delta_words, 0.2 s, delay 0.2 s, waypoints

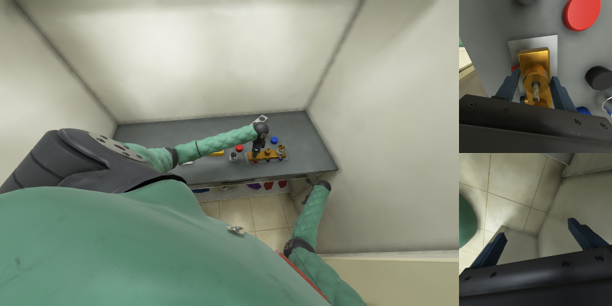R 569 1102 352, 0 100 0, 78 0 62, 110. L 162 811 555, 0 100 0, 23 0 97, 54. Base. Head 34 55. Camera 1679, 0 83 56, 100 0 0

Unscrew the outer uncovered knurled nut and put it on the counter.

R right 0 L down 1 away 1 cw 23 B500500500
